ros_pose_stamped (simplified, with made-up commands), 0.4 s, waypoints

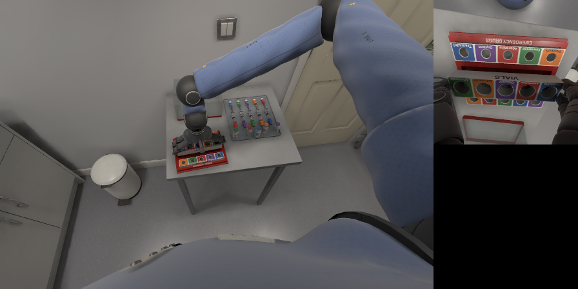R 614 -2 905, 20 1 -98, -7 100 0, 152, tips 0 -111 164, 15 111 164, -15 110 166. Base. Head -8 57. Camera 127 -13 1672, 53 -7 -84, -14 -99 0
pose: {position: {x: 0.6139, y: -0.0016, z: 0.9051}, orientation: {x: -0.034, y: 0.994, z: 0.002, w: 0.100}}
gripper: {position: 0.1523}
thumb: {thumb_x: 0.0000, thumb_y: -0.1107, thumb_z: 0.1640}
index: {index_x: 0.0152, index_y: 0.1110, index_z: 0.1643}
middle: {middle_x: -0.0152, middle_y: 0.1097, middle_z: 0.1655}
base: {forward: 0.0000, left: 0.0000, turn_left: 0.000}
head: {pan: -0.142, tilt: 1.000}

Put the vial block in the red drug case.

pose: {position: {x: 0.6130, y: -0.0024, z: 0.8966}, orientation: {x: -0.035, y: 0.994, z: 0.003, w: 0.099}}
thumb: {thumb_x: 0.0000, thumb_y: -0.1004, thumb_z: 0.1701}
index: {index_x: 0.0152, index_y: 0.1010, index_z: 0.1693}
middle: {middle_x: -0.0152, middle_y: 0.1016, middle_z: 0.1701}
base: {forward: 0.0001, left: 0.0001, turn_left: 0.000}
head: {pan: -0.142, tilt: 0.997}
